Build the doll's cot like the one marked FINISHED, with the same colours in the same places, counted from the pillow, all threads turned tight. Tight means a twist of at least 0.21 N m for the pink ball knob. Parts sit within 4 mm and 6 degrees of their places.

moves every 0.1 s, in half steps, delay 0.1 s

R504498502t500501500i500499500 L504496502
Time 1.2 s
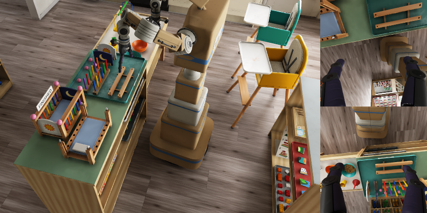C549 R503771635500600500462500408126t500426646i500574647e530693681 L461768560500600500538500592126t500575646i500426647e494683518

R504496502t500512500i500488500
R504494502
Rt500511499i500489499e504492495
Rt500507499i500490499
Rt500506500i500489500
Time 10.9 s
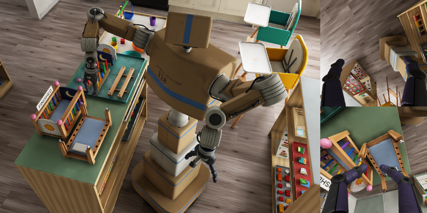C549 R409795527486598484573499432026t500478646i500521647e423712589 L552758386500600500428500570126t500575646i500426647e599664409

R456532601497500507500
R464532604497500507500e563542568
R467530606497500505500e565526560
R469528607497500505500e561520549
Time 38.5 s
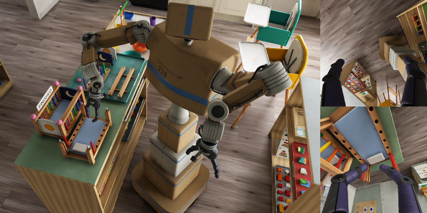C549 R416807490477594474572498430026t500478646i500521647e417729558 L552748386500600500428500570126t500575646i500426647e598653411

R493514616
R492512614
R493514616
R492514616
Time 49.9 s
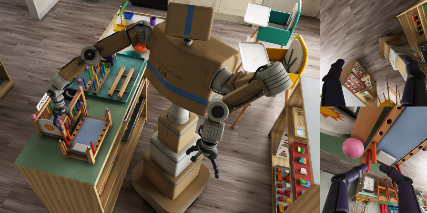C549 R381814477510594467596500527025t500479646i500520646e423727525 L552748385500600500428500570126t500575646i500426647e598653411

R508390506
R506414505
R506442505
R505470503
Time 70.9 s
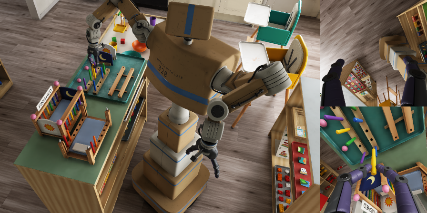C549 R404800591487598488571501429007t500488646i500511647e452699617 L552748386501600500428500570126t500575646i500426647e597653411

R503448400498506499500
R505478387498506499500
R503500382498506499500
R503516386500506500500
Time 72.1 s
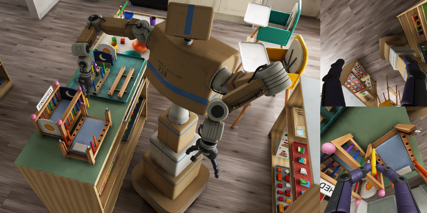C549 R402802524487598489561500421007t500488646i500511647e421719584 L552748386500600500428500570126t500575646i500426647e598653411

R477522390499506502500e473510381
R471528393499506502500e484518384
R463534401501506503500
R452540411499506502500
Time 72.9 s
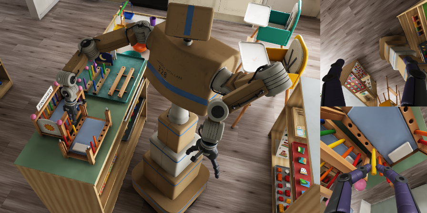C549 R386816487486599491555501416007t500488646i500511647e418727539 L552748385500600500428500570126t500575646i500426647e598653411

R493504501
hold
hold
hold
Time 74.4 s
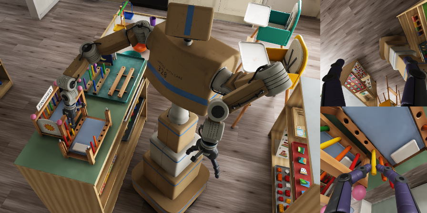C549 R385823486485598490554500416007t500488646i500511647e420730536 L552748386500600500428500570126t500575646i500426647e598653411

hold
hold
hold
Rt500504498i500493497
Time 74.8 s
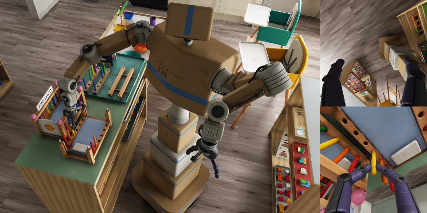C549 R385825487485598490554500416007t500488646i500511647e420732535 L552748386500600500428500570126t500575646i500426647e598653411

Rt500499500i500499500
Rt500498500i500502500
Rt500496500i500504500
Ri500504500
hold
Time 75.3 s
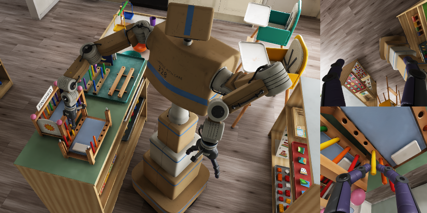C549 R385825487485598490554500416011t500486646i500513647e420732535 L552748386500600500428500570126t500575646i500426647e598653411

R501498503i500502500
hold
R504484502t500495500i500505500
R504460502
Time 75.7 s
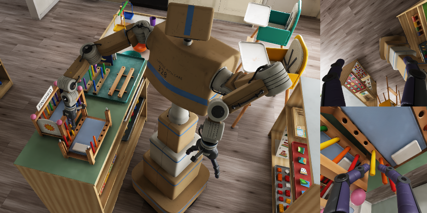C549 R384825487485598490554500416016t500483646i500516647e420732535 L552748386500600500428500570126t500575646i500426647e598653411

R502438505
R501428512500502500500
R496434536500512500500
R488456572499528502500
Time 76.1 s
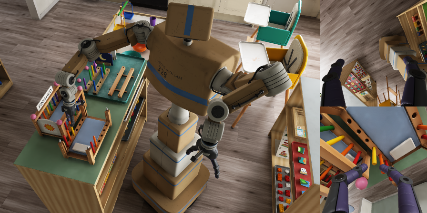C549 R384815487484598490553500416026t500479646i500521647e418727539 L552748386500600500428500570126t500575646i500426647e598653411

R482480602499538502500
R480494617498542504500
R481500619498544504500
R482504618498544504500
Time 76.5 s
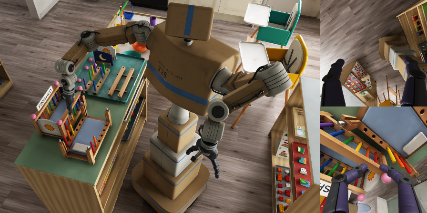C549 R381809505481598493532500405026t500478646i500521647e416724556 L552748386500600500428500570126t500575646i500426647e598653411

R483504616501544503500
R484506617501546503500
R488506618500546504500
R493506616500544504500
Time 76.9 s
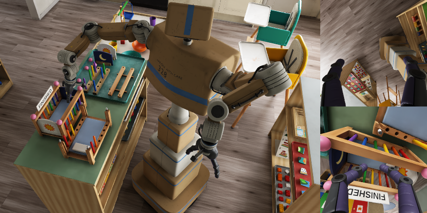C549 R376810529477597500500500400026t500478646i500521647e418723573 L552748386500600500428500570126t500575646i500426647e598653411

R500506617502544505500
R503506619503546504500
R509506617503546504500
R516504616501546503500
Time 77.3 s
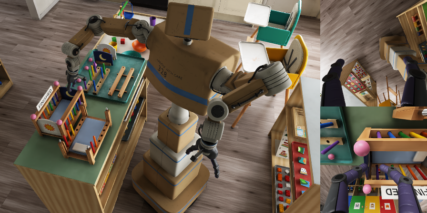C549 R375812554475597508469500405026t500478646i500521647e423721586 L552748386500600500428500570126t500575646i500426647e598653411

R521504614503546504500
R526504614503544504500
R531506612503544504500
R535506612503544504500
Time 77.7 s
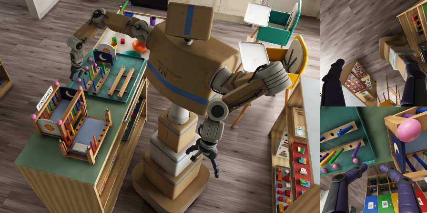C549 R378814578477596517440500420026t500478646i500521647e428717596 L552748386500600500428500570126t500575646i500426647e598653411

R537506613503544504500
R537508613504544502500
R536510610504544502500
R537516608504544502500
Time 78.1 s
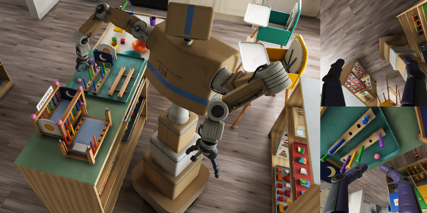C549 R385816601482595526418500443026t500478646i500521647e433712602 L552748386500600500428500570126t500575646i500426647e598653411

R532520595504538502500
R526524572504528502500
R516520541502516501500
R509508518
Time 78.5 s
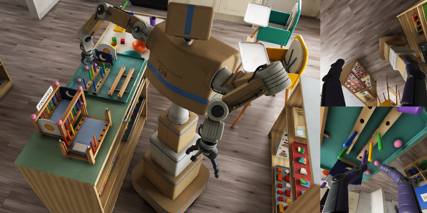C549 R391821621489594532406500466026t500478646i500521647e434712603 L552748386500600500428500570126t500575646i500426647e598653411

hold
hold
hold
hold
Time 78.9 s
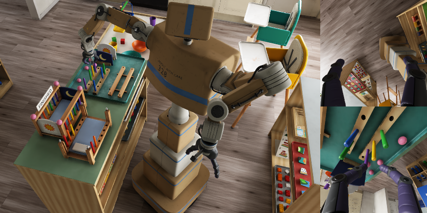C549 R392822623490594532405500469026t500478646i500521647e433713603 L552748386500600500428500570126t500575646i500426647e598653411

R503498499
hold
hold
R503496499
hold
hold
R503496499
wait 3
R503510499t500503499i500496499
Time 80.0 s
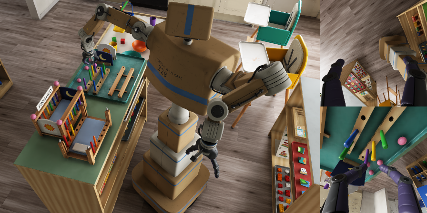C549 R392822623490594532405500469026t500478646i500521647e433713603 L552748386500600500428500570126t500575646i500426647e598653411

R504526497t500507498i500491497
R505540498t500503499i500496499
R504542500t500504499i500494498
R503532499t500500501i500500501
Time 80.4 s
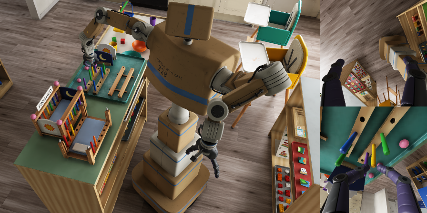C549 R392829622490594532405500469016t500483645i500515645e432717601 L552748386500600500428500570126t500575646i500426647e598653411

R503518499t500503499i500495499
R503506499t500503501i500498501
R504500502i500497501
Rt500503501i500498501
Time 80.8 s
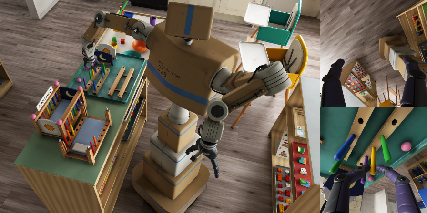C549 R392833622490594532405500469010t500486645i500512646e431721599 L552748386500600500428500570126t500575646i500426647e598653411

Rt500500499i500497499
Rt500503497i500493496
Rt500503498
Rt500506498i500493497
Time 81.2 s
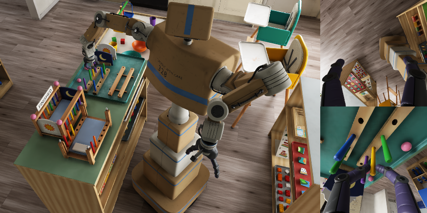C549 R392833622490594532405500469008t500486645i500511645e431721599 L552748386500600500428500570126t500575646i500426647e598653411

hold
R503494499i500493498
R503480499
R503458499i500492497
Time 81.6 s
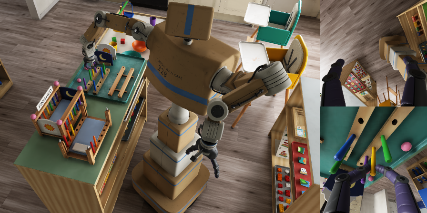C549 R392832622490594532405500469008t500487645i500511645e431721599 L552748386500600500428500570126t500575646i500426647e598653411

R503430499t500506498
R504406495i500491497
R508394488500496500500t500507498i500490496e533434538
R512392475500490500500e538442536
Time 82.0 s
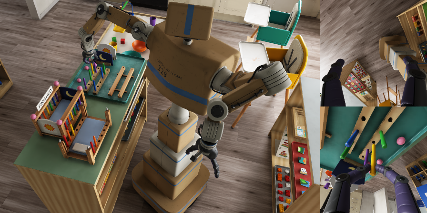C549 R392818622489594532405500469007t500487645i500511646e434711604 L552748386501600500428500570126t500575646i500426647e598653411

R519400456500482500500e540452532
R525412439501474498500t500507497i500489496
R529436421501468498500
R534456405501462498500
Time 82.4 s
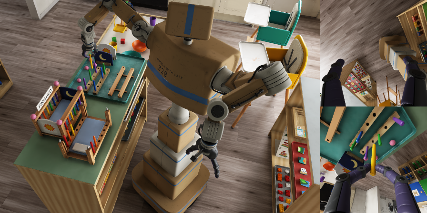C549 R396799612484594531411500455007t500487646i500511646e442700611 L552748386501600500428500570126t500575646i500426647e598653411

R537480398500458500500
R539498395498456499500
R539512395498458499500
R537522398500460500500
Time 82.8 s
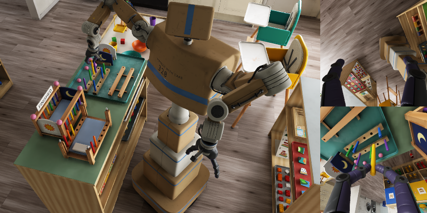C549 R403796591476594525428500431007t500487645i500511646e443699611 L552748386501600500428500570126t500575646i500426647e597653411

R537526398500458500500
R535528399499458497500
R532526396499458497500
R530526395500458500500
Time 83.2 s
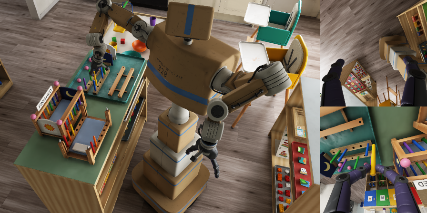C549 R409802569470594517451500413007t500487645i500511646e434707604 L552748386500600500428500570126t500575646i500426647e597653411

R530524395500458500500e451564426
R527524396500458500500e452548415
R519520394500456500500e455532408
R518518393500456500500e461522406
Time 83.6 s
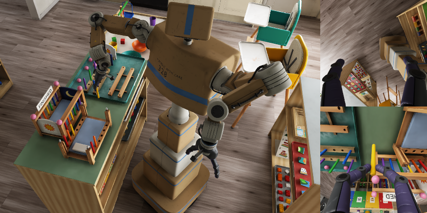C549 R415807547467594507479500402007t500487645i500511646e424720590 L552748386500600500428500570126t500575646i500426647e598653411

R514514391500456500500e467514407
R510512394500458500500e472500409
R504510393498458499500e479488413
R499506391498456499500e486484418
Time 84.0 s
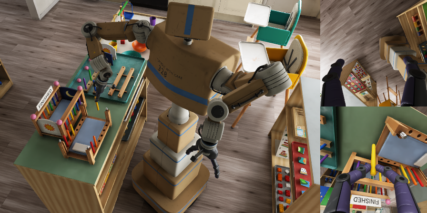C549 R417811525466594497511501401007t500487645i500511646e417723570 L552748386500600500428500570126t500575646i500426647e598653411

R496504392500456500500e489494430
R498504393500456500500e498506435
R505506392498456499500e502512439
R512510391498454499500e507520439
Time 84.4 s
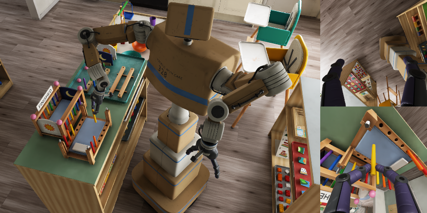C549 R416813502469594487541501409007t500487645i500511646e415722554 L552748386500600500428500570126t500575646i500426647e598653411

R524514398497454501500e508518442
R532516409497458501500
R531512431497466501500
R528510456498478499500
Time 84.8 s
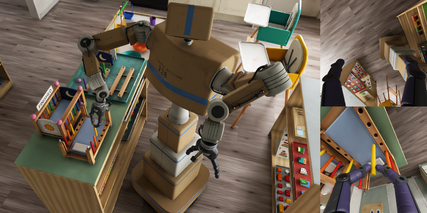C549 R421816481474594478566501425007t500487645i500511646e417725541 L552748385500600500428500570126t500575646i500426647e598653411

R516506481498488499500
R506500496
hold
hold
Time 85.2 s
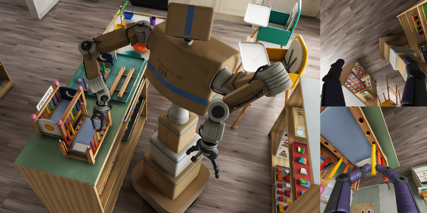C549 R423817476476594476572500431007t500487645i500511646e418726537 L552748385500600500428500570126t500575646i500426647e598653411

hold
hold
R500498504
hold
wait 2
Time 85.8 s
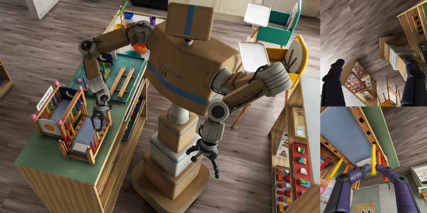C549 R423817477476594475572500431007t500487645i500511646e418726538 L552748385500600500428500570126t500575646i500426647e598653411

R503514504
R503530504
R501536503
R501530503
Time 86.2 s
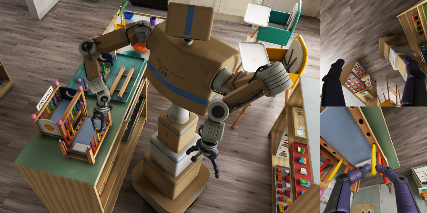C549 R423820477476594475572500431007t500487645i500511646e419728538 L552748385500600500428500570126t500575646i500426647e598653411

R501516503
R501504503499500502500
R502498501
hold
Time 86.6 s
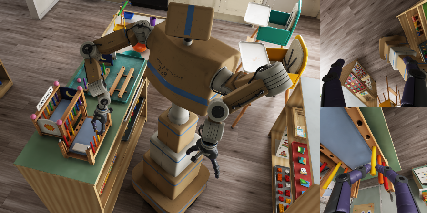C549 R423825477476594475572500431007t500487645i500511646e420731538 L552748385500600500428500570126t500575646i500426647e598653411

hold
R501498503
hold
Rt500505498i500492497
Rt500502499i500497499
Rt500499500i500501500
Rt500497500i500503500
Rt500498500
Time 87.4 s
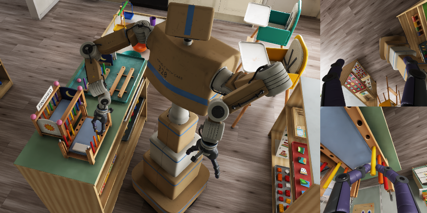C549 R423825477476594475572500431009t500486646i500512646e420731538 L552748385500600500428500570126t500575646i500426647e598653411

hold
R501494503t500495500i500507500
R501474503t500495500
R501450503t500495500i500506500
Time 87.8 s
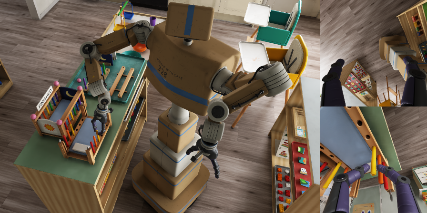C549 R423825477476594475572500431017t500482646i500516646e420731538 L552748385500600500428500570126t500575646i500426647e598653411

R501432507500502500500
R497432521500508500500
R488450554500522500500i500501500e486464529
R479476590501534498500e489478552
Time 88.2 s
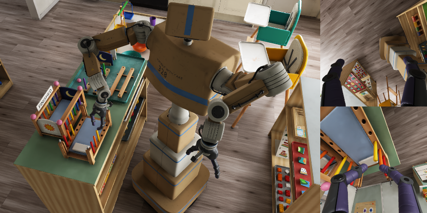C549 R423812480475594476569500428025t500479646i500520646e418725540 L552748385500600500428500570126t500575646i500426647e598653411

R474494610501542498500
R473502618500544500500
R473504618502544501500
R475506614502544501500
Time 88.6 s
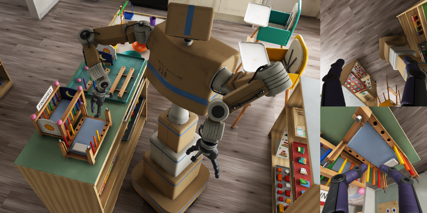C549 R417811502469594484546500411025t500479646i500520646e415722554 L552748386500600500428500570126t500575646i500426647e598653411

R473506613500544500500
R474508616500546500500
R475508614500544500500
R475510614502544501500
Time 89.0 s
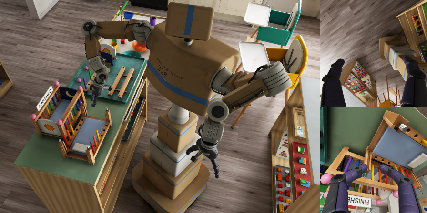C549 R411813525466594494516500401025t500479646i500520646e417721571 L552748386500600500428500570126t500575646i500426647e598653411

R474510616502544501500
R473510613500544500500
R472510615500544500500
R474508611500544500500
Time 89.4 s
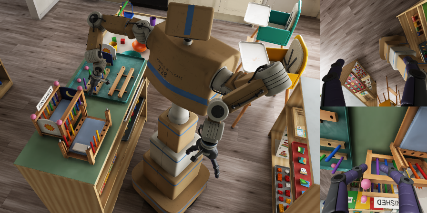C549 R405816549466594506484500401025t500479646i500520646e423719588 L552748386500600500428500570126t500575646i500426647e598653411

R475510614500544500500
R474510611500544500500
R475510614500544500500
R475508614500544500500
